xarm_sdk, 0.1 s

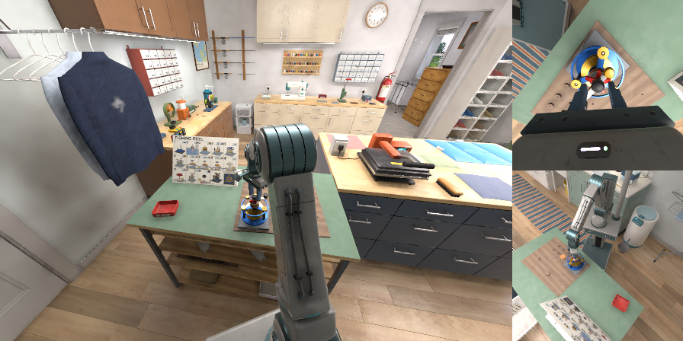R 571 -54 999, 1 0 -100, 91 41 0, 39. Base. Camera 23 123 1541, 78 -26 -57, -31 -95 0
arm.set_servo_cartesian([570.6, -53.5, 998.7, 179.7, 0.2, 114.2])
arm.set_gripper_position(298)
base.move(0.0, 0.0, 0.0)

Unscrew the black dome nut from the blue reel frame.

arm.set_servo_cartesian([566.7, -50.4, 999.1, 180.0, -0.3, 87.7])
